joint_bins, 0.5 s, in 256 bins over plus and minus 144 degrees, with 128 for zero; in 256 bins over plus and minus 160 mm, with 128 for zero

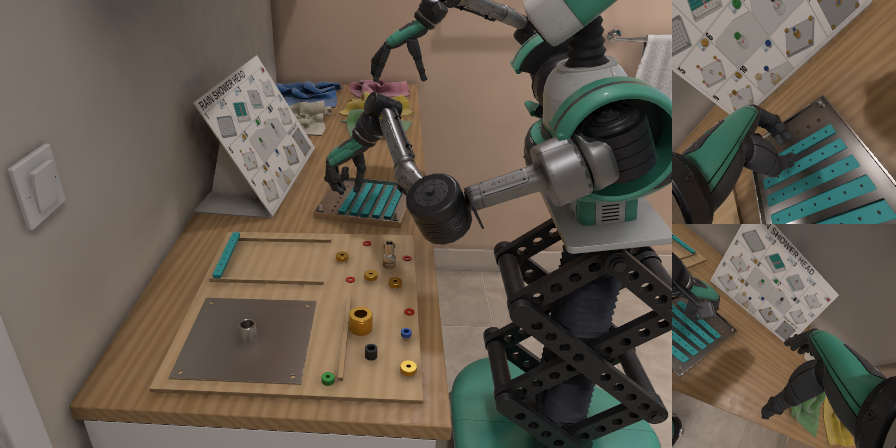R joints 75 99 -35 131 -88 80 -143, 400 -328 239, 0 0 -100, 100 0 0, 96, tips 15 -12 123, 21 106 124, 4 106 125, -13 107 122, -28 104 102. L joints 74 7 -69 91 36 -91 61, 512 -108 37, -10 0 -99, -98 18 10, 20, tips 15 -29 124, 24 -64 126, 7 -64 125, -10 -41 62, -21 -40 57. Torso joints 212. Base. Camera 398 1110 625, 10 -87 -49, -99 -10 -3

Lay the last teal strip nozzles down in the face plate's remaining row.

128 128 128 128 128 128 128 255 128 128 128 128 128 128 128 128 128 128 128 128 128 128 128 132 133 133 128 132 127 124 54 128 128 128 128 128 128 128 128 128 128 128 130 128 129 130 128 128 128 128
